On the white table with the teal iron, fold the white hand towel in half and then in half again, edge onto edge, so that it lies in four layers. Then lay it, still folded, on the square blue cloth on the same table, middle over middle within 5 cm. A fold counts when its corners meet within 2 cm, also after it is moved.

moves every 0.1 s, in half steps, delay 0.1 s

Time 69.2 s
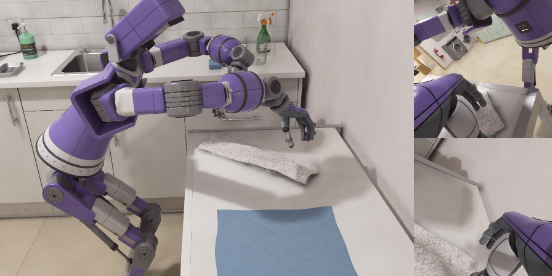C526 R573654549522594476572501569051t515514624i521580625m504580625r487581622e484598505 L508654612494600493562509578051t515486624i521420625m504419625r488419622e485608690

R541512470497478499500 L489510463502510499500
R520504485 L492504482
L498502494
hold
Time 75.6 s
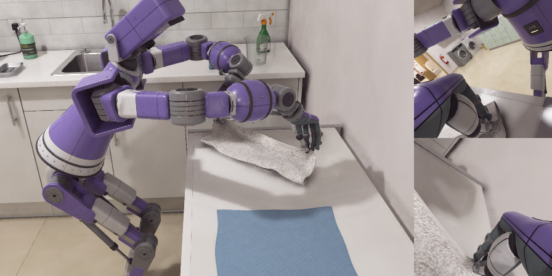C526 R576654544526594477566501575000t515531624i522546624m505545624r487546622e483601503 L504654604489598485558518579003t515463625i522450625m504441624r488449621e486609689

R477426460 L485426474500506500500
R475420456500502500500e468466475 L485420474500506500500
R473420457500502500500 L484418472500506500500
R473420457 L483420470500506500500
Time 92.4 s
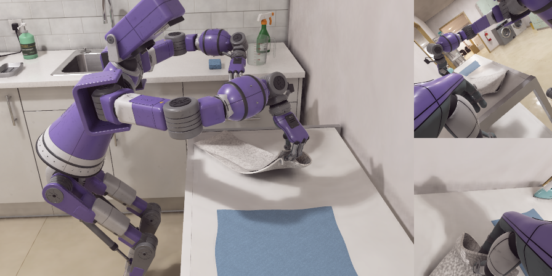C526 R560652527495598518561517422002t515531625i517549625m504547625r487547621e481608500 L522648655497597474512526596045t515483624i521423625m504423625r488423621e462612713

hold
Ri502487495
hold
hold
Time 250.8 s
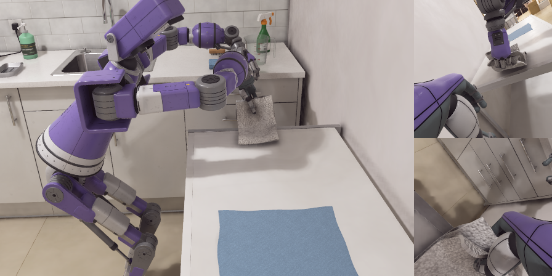C526 R540655622537580453507548587008t516535623i521558624m504559623r487558622e500611554 L539648691513597478453526584045t515483625i521423626m504423625r488423621e452606718

R499464483511500500500
R499482492
hold
hold
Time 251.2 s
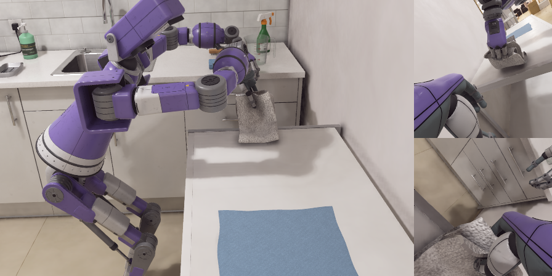C526 R540650620537582457507544590008t516535623i521558624m504559623r487558622e500610550 L539648691513597478453526584045t515483625i521423626m504423625r488423621e452606718

hold
hold
hold
hold
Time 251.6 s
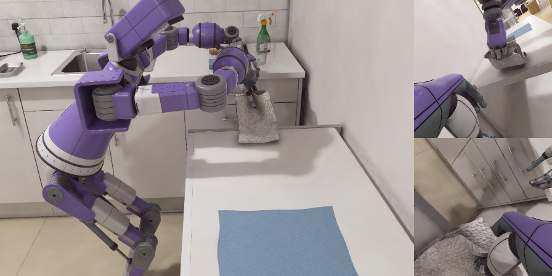C526 R540650620537582457507544590008t516535623i521558624m504559623r487558622e500610550 L539648691513597478453526584045t515483625i521423626m504423625r488423621e452606718

hold
hold
hold
hold
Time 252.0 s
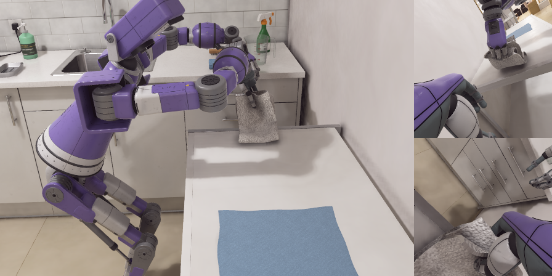C526 R540650620537582457508544590008t516535623i521558624m504559623r487558622e500610550 L539648691513597478453526584045t515483625i521423626m504423625r488423621e452606718

R501496497508502499500
R500494494517502499500
R498488486529500497500
R498486484540500496500t501516495
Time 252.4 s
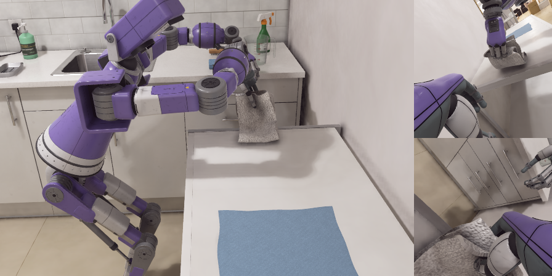C526 R540649619538586466508534594008t516535623i521559624m504559623r487558622e500612544 L539648691513597477453526584045t515483625i521423626m504423625r488423621e452606718

R499482481546500496500i499491498
R499484481549500497500e482540416
R500482480550500494500t501516494m501497499r501497500e477540414
R498484479548500495500i500489496m501496499e472548423
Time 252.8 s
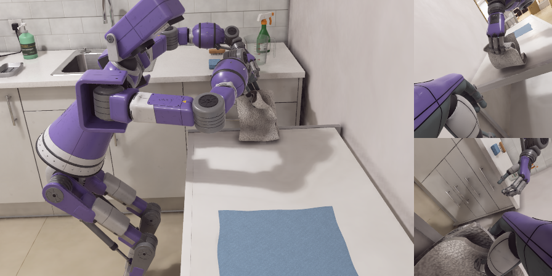C526 R540645616541591496509500600008t515536623i520559625m504560624r487558622e497620527 L539648691513597477453526584045t515483625i521423626m504423625r488423621e452606718

R499486481544500497500t502517494e470550434
R498488486540498496500
R500492489530500498500
R500494494519500499500
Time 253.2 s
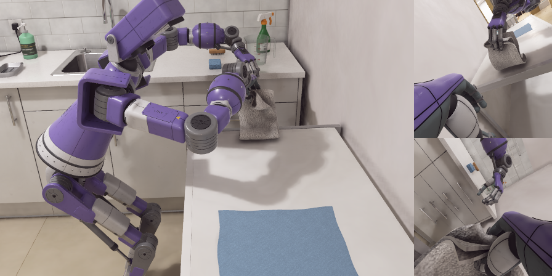C526 R539643614543588521508473596008t516537623i521559625m504560624r488558622e491629516 L539648691513597477453526584045t515483625i521423626m504423625r488423621e452606718

Rr500497499
R500500500
hold
hold
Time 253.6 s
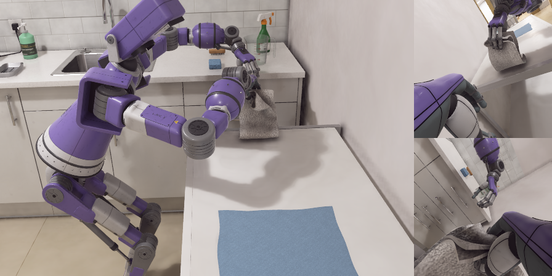C526 R539642614543587524508469595008t516537623i521559625m504560624r487557622e490631515 L539648691513597478453526584045t515483625i521423626m504423625r488423621e452606718

hold
R497484488494500500500
R497468477487500501500
R496450465481500501500
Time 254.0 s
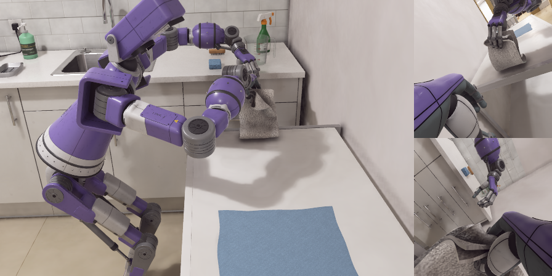C526 R539639611543588520508474596008t516537623i521559625m504560624r487557622e491628514 L539648691513597478453526584045t515483625i521423626m504423625r488423621e452606718

R497446458477500503500
R498442453473500503500
R495448448473500503500m500495499
R493456436476502504500
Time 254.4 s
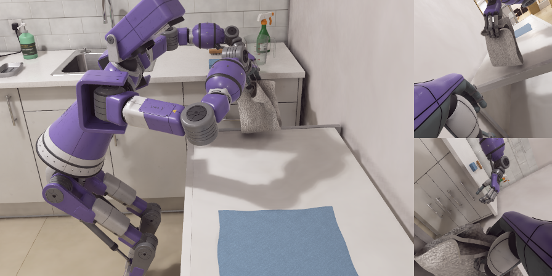C526 R538628601542591505508491599008t516536624i521559625m504559624r487556622e491616514 L539648691513597477453526584045t515483625i521423626m504423625r488423621e452606718

R491468421480504504500
R490480404484504502500e468476450
R489488392486504502500t501518493e457482438
R487494386486504502500
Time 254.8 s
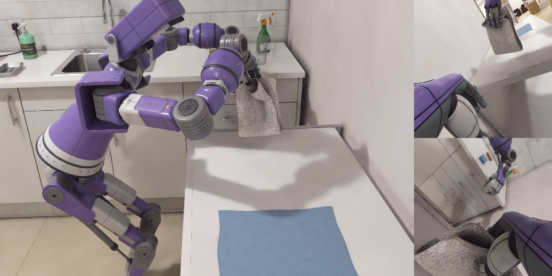C526 R536624582540591493511503599008t516535624i521558625m504558625r488556622e485611504 L539648691513597477453526584045t515483625i521423626m504423625r488423621e452606718

R486496384484504502500
R487498386484506504500
R489494385484506504500
R488494384484506502500i499489497
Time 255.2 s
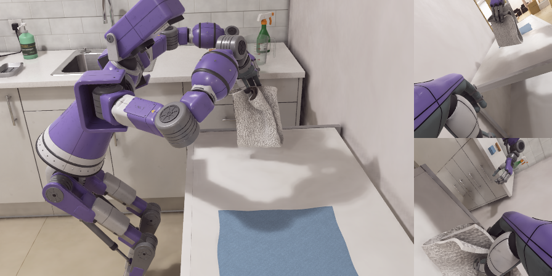C526 R534623558538591482514514598008t516535624i521558625m504558625r488556622e475611493 L539648691512597477453526584045t515483625i521423626m504423625r488423621e452606718

R489496385484504502500
R488496384484504502500t501519493r500498500
R489496385486506502500t501520493m500496498r500497500
R489496385486506502500i500489496e452494468
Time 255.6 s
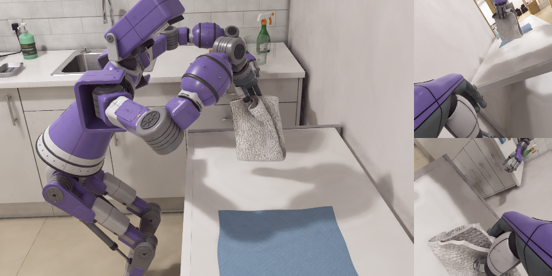C526 R531622534537589471517524596008t516535624i521557625m504558624r487555622e465611485 L539648691513597477453526584045t515483625i521423626m504423625r488423621e452606718

R491498385484506504500e458494472
R494498381484504504500r500498499e461496479
R497498384486504504500i499489496m500496499e465498484
R500500385487506501500
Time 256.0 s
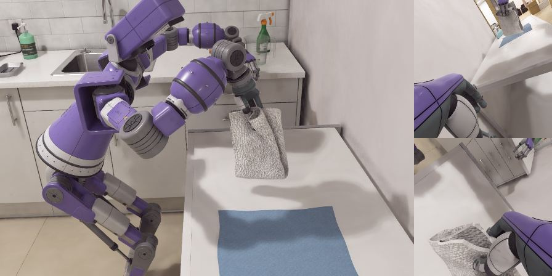C526 R530621509533586462519533592007t516535624i522557625m504557624r487554622e457610480 L539648691513597477453526584045t515483625i521423626m504423625r488423621e452606718

R500502387488506503500
R503502388490506502500t501521492
R505504387490506502500
R507504387490506502500
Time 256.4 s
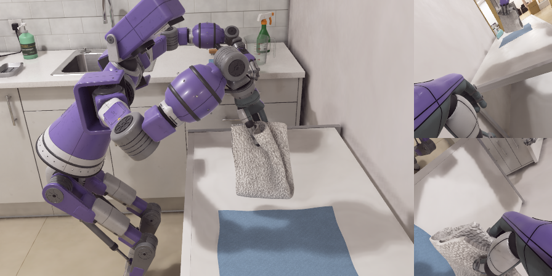C526 R530622485530584455522540589007t516534625i521556625m504557624r487554622e453610479 L539648691513597477453526584045t515483625i521423626m504423625r488423621e452606718

R508504388490506502500
R509504386488506503500
R509504386488506503500m500496498e517482510 Le499500498
R509504386490506502500
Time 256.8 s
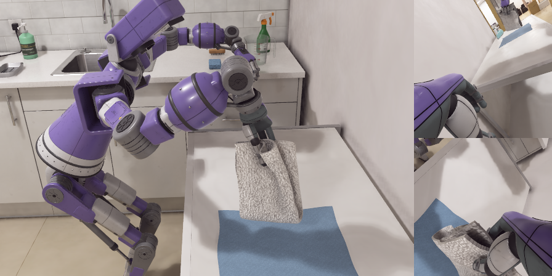C526 R531623462527582449525546586007t516534625i521556625m504557624r487554622e456608480 L539648691513597478453526584045t515483625i521423626m504423625r488423621e452606718

R508502390489506500500t501522492m500496499
R510502405489506500500
R509502418490504502500
R507500439492504501500r500498500
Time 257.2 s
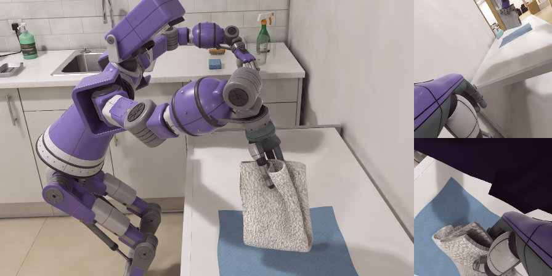C526 R532624441524579444527550582007t516534625i521556625m504556624r487554622e464601486 L539648691513597478453526584045t515483625i521423626m504423625r488423621e452606718

R505500459
R502498478494502500500
R500496489e517476521
Re509486511
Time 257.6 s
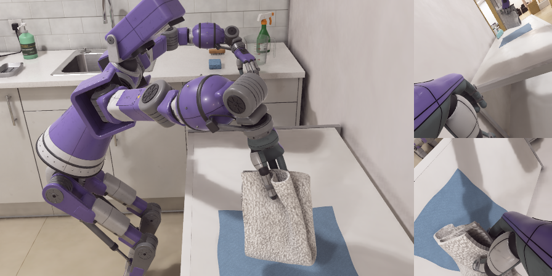C526 R532624435523578441527553581007t516534625i521556625m504556624r487554623e471594493 L539648691513597478453526584045t515483625i521423626m504423625r488423621e452606718

hold
hold
hold
hold
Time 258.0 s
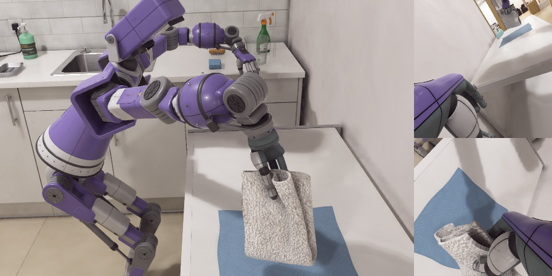C526 R532624435523578441527553580007t516534625i521556625m504556624r487554623e471593494 L539648691513597478453526584045t515483625i521423626m504423625r488423621e452606718

hold
hold
hold
hold
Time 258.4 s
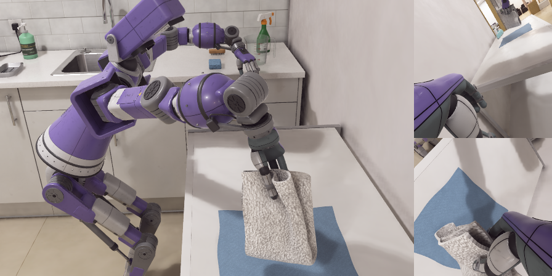C526 R532624435523578441528553580007t516534625i521556625m504556624r487554623e471593494 L539648691513597478453526584045t515483625i521423626m504423625r488423621e452606718

hold
hold
R500516496497502503500
R501532493497504508500e512512508
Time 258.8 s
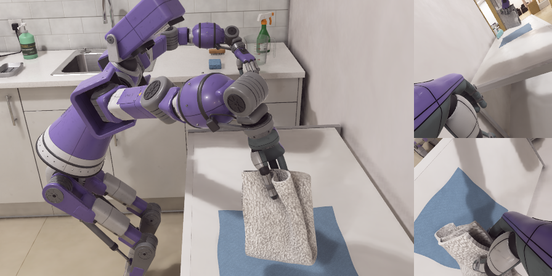C526 R532625435522577441527553580007t516534625i521556625m504556624r487554623e471593494 L539648691513597478453526584045t515483625i521423626m504423625r488423621e452606718

R503544492496506510500e519514514
R505544496494506511500e509524501
R506542504495506509500e482558466
R507542517e466568449
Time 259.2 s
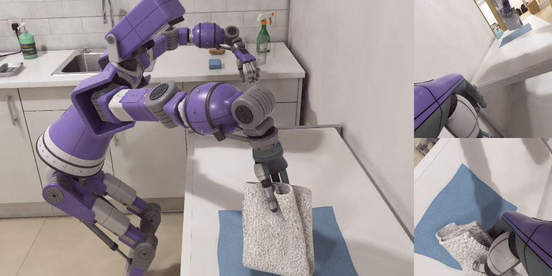C526 R533634435514577438526558577007t516534625i521556625m504556624r487554623e472600492 L539648691513597477453526584045t515483625i521423626m504423625r488423621e452606718

R510534528498502501500
R512536545
R517532551
R516536550
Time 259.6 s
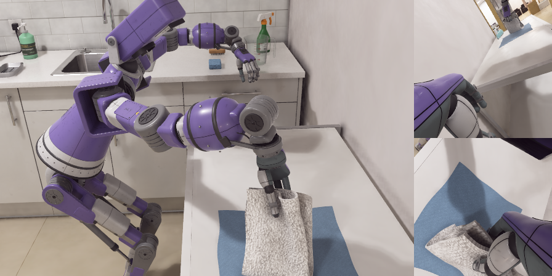C526 R535641442513576436526559576007t516534625i521556625m504556624r487554623e465610485 L539648691513597477453526584045t515483625i521423626m504423625r488423621e452607718

R516536550
R516534550
R515532546502500499500
R514530540504500498500
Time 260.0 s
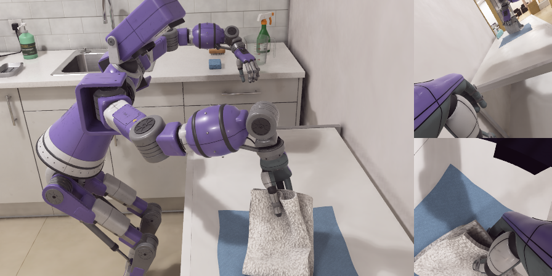C526 R539648452513576437527559576007t516534625i521556625m504556624r487554623e463615483 L539648691513597478453526584045t515483625i521423626m504423625r488423621e452607718

R513528536
R513528536504500498500
R513528536504500500500
R513528536504500498500
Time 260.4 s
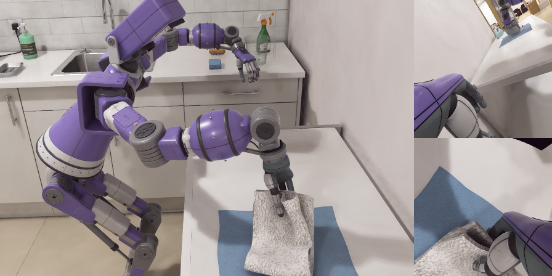C526 R541654459514578439527557578007t516534625i521556625m504556624r487554623e463618483 L539648691513597478453526584045t515483625i521423626m504423625r488423621e452607718

R512526534504500498500
R511524530504500498500
R508516520504500498500
Ri499489496
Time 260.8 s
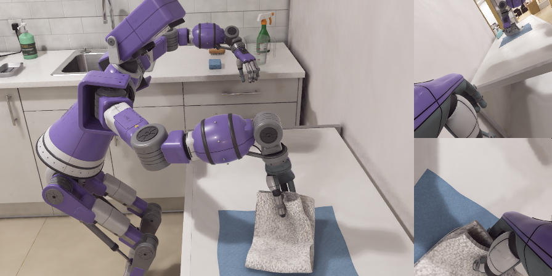C526 R544659465514579441528554579007t516534625i521556625m504556624r487554623e463621483 L539648691513597478453526584045t515483625i521423626m504423625r488423621e452607718

R499502503
hold
R500500500
hold
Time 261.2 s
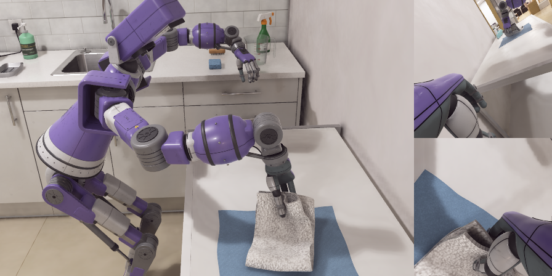C526 R543659466514579441528554579007t516534625i521556625m504556624r487554623e463621483 L539648691513597478453526584045t515483625i521423626m504423625r488423621e452607718

hold
R502502506494500502500e501492502 Le501492502
R503508512488500503500
R506516519480498504500
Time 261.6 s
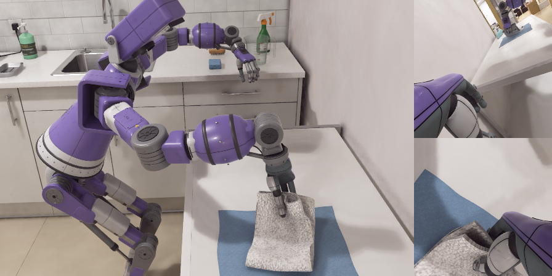C526 R544660467514577438527557577007t516534625i521556625m504556624r487554623e463620484 L539647691513597477453526584045t515483625i521423626m504423625r488423621e452606718

R507524521474498506500
R507524521474498506500
R505524517476498506500
R503520512481498506500
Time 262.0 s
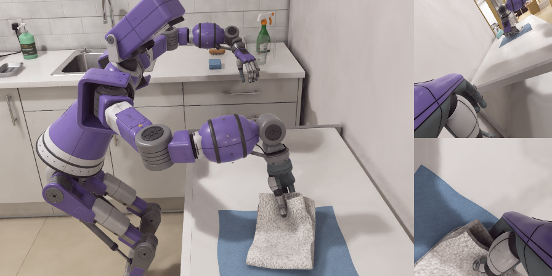C526 R545664470512566426523571567007t516534625i521556625m504556624r487554623e465622485 L539648691513597478453526584045t515483625i521423626m504423625r488423621e452606718

R504514509486498504500
R502508504492500501500
R501504502
hold
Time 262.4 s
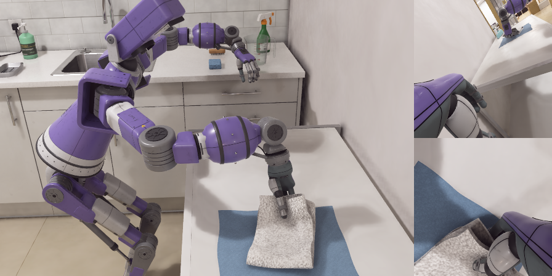C526 R545666471511561422522575562007t516534625i521556625m504556624r487554623e466623486 L539648691513597478453526584045t515483625i521423626m504423625r488423621e452606718

hold
hold
R499494498
R498490496t501519493i499492497r501499499
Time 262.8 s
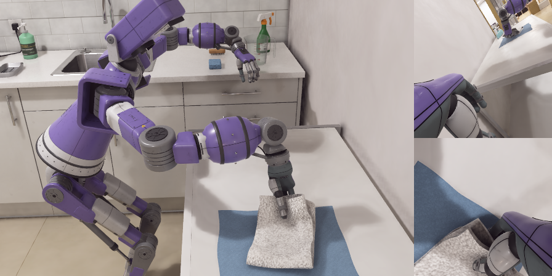C526 R545666471511561422522575562007t516534625i521556625m504556624r487554623e466622486 L539648691513597478453526584045t515483625i521423626m504423625r488423621e452606718

R498490496t500508497i499500499m500503500r500505499
Rt499502499i500503500m500503501r500506499
R501498502t499494500i500510501m500509501r500511499
R502498506t499498500i500505501m500504501r501506500
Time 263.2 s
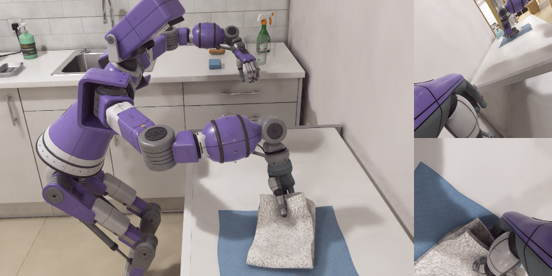C526 R545665471511561422522575562014t516532625i521561625m504561625r487561622e466622486 L539648691513597478453526584045t515483625i521423626m504423625r488423621e452606718

R505498511t499493499i500509500m501509500r501510499
R504498516t499498500i500502500m500502500r500502500
R505498517t500494500i500505500m500506500r500505500
R506496519t500498500i500501500m500501500r500501500
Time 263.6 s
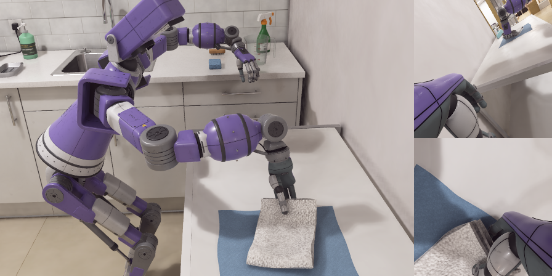C526 R546664473511561422522575562026t515526625i521568626m504567625r488568621e467622487 L539648691513597478453526584045t515483625i521423626m504423625r488423621e452606718

R507496523t500493500i500506500m500507500r500506500
R509496527t500499500i500501500m500501500r500501500
R510496528t500494500i500506500m500506500r500506500
R509496527t500495500i500505500m500505500r500506500
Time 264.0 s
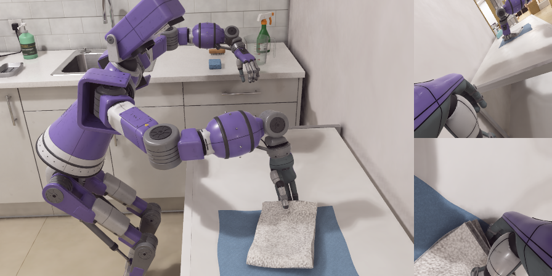C526 R548663479511561422522575562034t515522625i521572626m504571626r488572621e470622488 L539648691513597478453526584045t515483625i521423626m504423625r488423621e452606718

R510496528
R511496530t500497500
R512484534
R513470536
